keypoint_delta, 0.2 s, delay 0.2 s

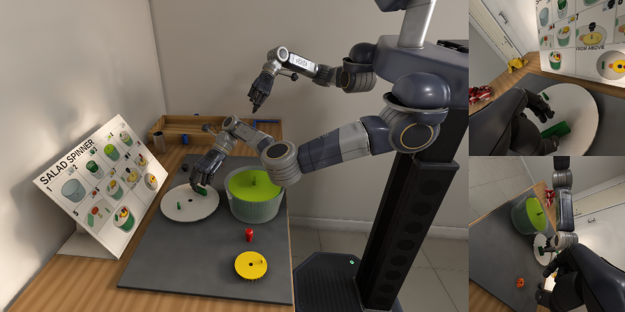R 75 402 1042, -46 89 -1, -13 -8 -99, 12, tips 15 28 125, 15 66 126, 6 43 74, -10 40 66, -22 38 59. L -133 577 769, -24 97 -6, 56 19 81, 28, tips 15 -25 124, 23 -68 125, 6 -68 125, -10 -40 66, -22 -39 60. Base. Camera 637, -1 51 86, 100 2 0

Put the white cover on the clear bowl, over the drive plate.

R500500500500500500500500500t500500500i500500500m500500499r500500500l500500500 L500516500498499497502501505t500500500i500500500m500499500r500500501l500500501 B500500500
